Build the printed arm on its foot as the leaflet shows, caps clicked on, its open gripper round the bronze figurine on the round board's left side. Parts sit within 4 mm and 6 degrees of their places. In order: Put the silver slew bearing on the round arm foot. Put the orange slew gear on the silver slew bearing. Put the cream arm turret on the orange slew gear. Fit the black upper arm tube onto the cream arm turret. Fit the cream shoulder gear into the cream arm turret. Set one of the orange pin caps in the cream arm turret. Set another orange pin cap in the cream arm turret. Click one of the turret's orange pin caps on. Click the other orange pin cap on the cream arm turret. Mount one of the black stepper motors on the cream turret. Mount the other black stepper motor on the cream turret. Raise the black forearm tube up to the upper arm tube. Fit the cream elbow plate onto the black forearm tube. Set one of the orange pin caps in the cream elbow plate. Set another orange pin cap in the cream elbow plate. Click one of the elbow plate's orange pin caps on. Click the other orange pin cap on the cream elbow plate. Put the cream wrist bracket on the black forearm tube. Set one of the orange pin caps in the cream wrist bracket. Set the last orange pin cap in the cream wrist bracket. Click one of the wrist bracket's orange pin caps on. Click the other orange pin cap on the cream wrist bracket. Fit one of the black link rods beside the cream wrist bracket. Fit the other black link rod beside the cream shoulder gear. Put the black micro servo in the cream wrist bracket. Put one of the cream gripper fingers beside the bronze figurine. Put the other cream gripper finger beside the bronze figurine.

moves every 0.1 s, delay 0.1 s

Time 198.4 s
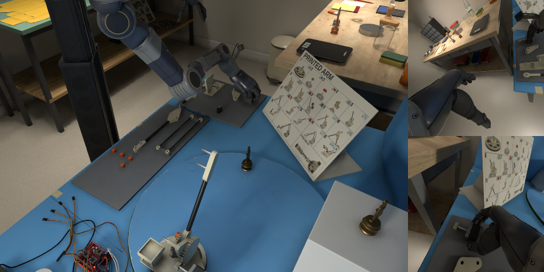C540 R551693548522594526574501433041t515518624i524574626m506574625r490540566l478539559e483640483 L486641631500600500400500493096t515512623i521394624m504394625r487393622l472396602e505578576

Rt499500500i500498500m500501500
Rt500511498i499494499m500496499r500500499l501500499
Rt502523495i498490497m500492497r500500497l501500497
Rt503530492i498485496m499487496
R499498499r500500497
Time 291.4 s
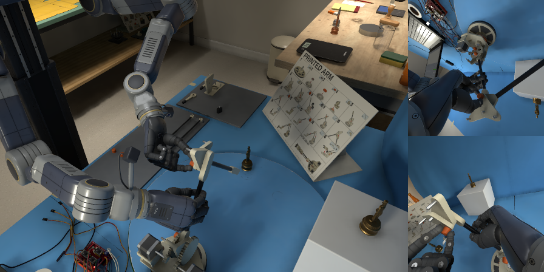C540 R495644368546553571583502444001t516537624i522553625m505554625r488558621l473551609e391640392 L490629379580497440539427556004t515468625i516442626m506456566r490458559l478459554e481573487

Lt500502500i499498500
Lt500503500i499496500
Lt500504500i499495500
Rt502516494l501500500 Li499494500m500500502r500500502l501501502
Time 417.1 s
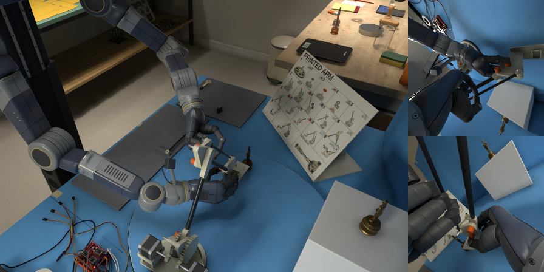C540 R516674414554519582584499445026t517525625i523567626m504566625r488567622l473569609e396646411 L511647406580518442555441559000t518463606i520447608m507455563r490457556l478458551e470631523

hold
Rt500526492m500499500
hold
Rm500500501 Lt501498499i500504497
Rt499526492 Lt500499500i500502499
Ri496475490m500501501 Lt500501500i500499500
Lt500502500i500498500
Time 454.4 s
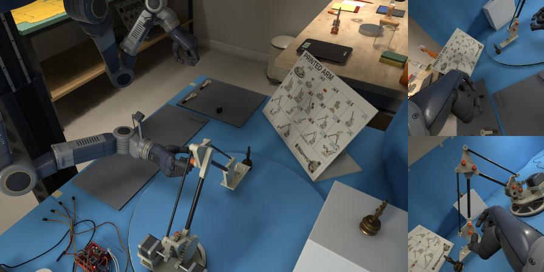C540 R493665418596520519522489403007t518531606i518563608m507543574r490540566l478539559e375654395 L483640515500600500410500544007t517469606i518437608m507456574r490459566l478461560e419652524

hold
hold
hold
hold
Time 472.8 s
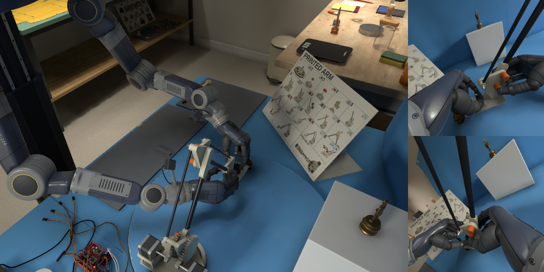C540 R516674414552519583585498447028t515526624i521569625m504569625r487564621l472566610e391647387 L525680426504591458414525545009t517470624i516437625m507455563r490457556l478458551e442648512

hold
hold
L499501500497501502500
L499501501494502503500
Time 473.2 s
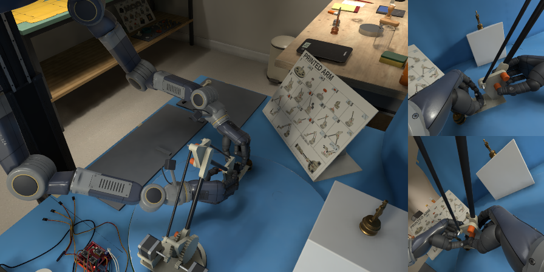C540 R516674414552519583585498447028t515526624i521569625m504569625r487564621l472566610e391647387 L524680426503590456414524545009t517470624i516437625m507455563r490457556l478458551e442648512

L499501501
L499502500
L499502500
L499502500
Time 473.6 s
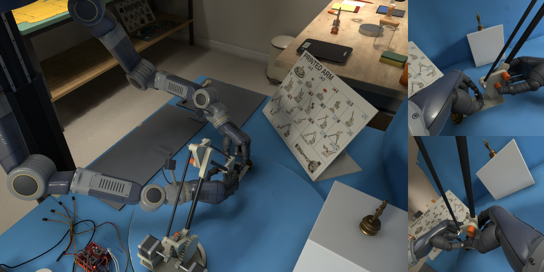C540 R516674414552519583585498447028t515526624i521569625m504569625r487564621l472566610e391647387 L525681426501588453414525545009t517470624i516437625m507455563r490457556l478458551e442648513

L498501501
L497500503
Rm500496499 L497499504
L496499503
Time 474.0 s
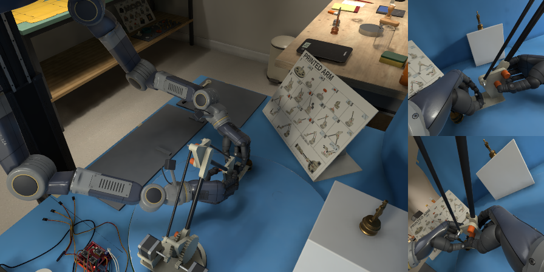C540 R516674414552519583585498447028t515526624i521569625m504569625r487564621l472566610e391648387 L524681427501588453414525545009t517470624i516437625m507455563r490457556l478458551e441648513

L496499500506500497500
Rt500515496 L496500497511500493500
R499499499 L496500495513500492500
L496500495514500493500
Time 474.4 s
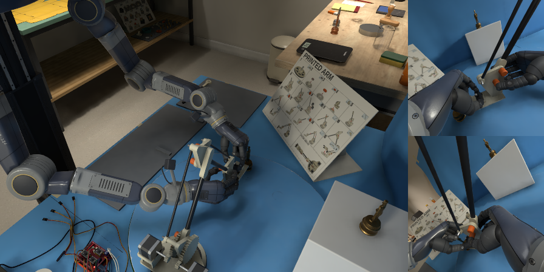C540 R516674414552519583585498447028t515526624i520569625m504569625r487564621l472566610e391648387 L523682427507592462416526548008t517469624i516437625m507455563r490457556l478458551e441649512

L499500497511501500500
L502500498508501508500e527486497
L503501498508500512500t500484495
L503501497507500511500
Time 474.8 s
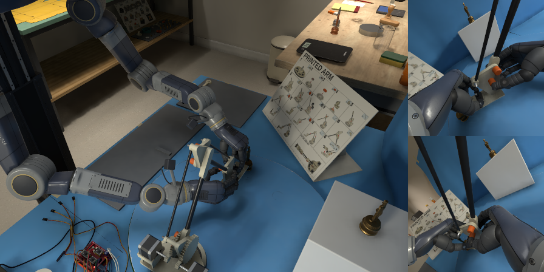C540 R516674414552519583585498447028t515526624i520569625m504569625r487564621l472566610e391647387 L524682426503597478416514552008t517469624i516437625m507455563r490457556l478458551e450644509

L502501497504501507500
Ri500490497 L500502498
Rt501515496
L499499500
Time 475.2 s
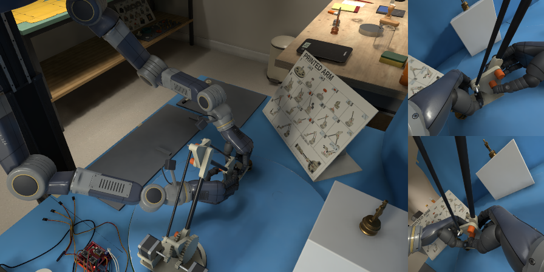C540 R516674414552519583585498447028t515526624i521569625m504569625r487564621l472566610e391647387 L524683425494598483415504553008t516469624i516437625m507455563r490457556l478458551e454641507

hold
hold
Lt501488497i501513496
Lt500496499i500504499
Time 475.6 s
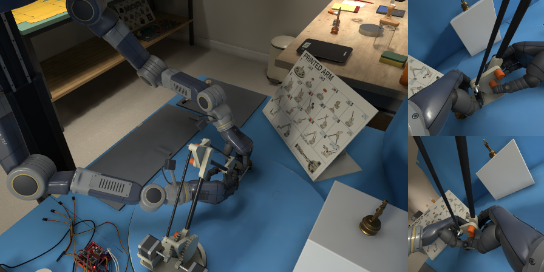C540 R516674414552519583585498447028t515526624i521569625m504569625r487564621l472566610e391647387 L524683425494598483415504553009t516470624i515437625m507455563r490457556l478458551e454641507

Lt500501500i500499500
Lt500502500i501498500
Lt500503500i501497500
Lt500504500i500496500
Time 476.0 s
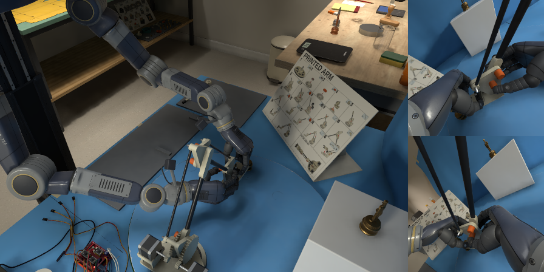C540 R516674414552519583585498447028t515526624i521569625m504569625r487564621l472566610e391647387 L524683425494598483415504553013t516472624i516434625m507455563r490457556l478458551e454641507

Lt500504500i500496500m500501505r500502503l501502502
Li499497500m500501506r500501503l501503503
Lm500500506r500502507l500501504
Lm500500506r500500504l500501503
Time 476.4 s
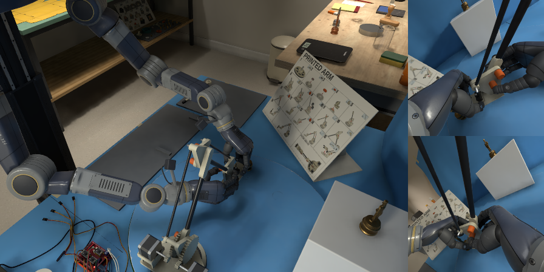C540 R516674414552519583585498447028t515526624i521569625m504569625r487564621l472566610e391647387 L524683425494598483415504553018t516476624i515430626m507456569r490459561l478460555e454641507

Rm501495499 Lm500501505r500501503
L499497500r500500502l501500502
L499493501m500500502r500500502l501500502
L500485502r500500502
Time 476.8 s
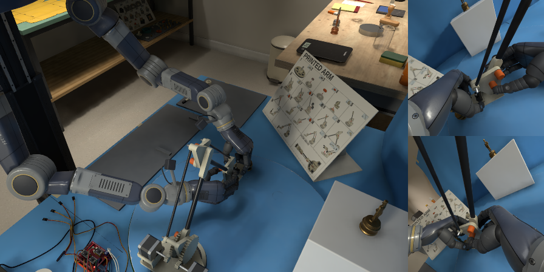C540 R516674414552519583585498447028t515526624i521569625m505569626r487564621l472566610e391647387 L524681426494598483415504553017t516476624i515430626m507457573r490459564l479461557e454641508

L501478503r500500502l500500502
L500477504l500500502
L500481504501500500500r500501501
L500489502r500501501
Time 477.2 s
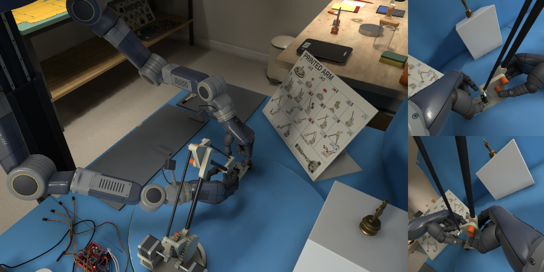C540 R516674414552519583585498447028t515526624i521569625m505569626r487564621l472566610e391647387 L525673427494598483415504553018t516476624i515430626m507456574r490460566l478461559e456640508

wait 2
L499499500
hold
Rm500495498
Lt499502500i499498500
Lt499509502i499490502
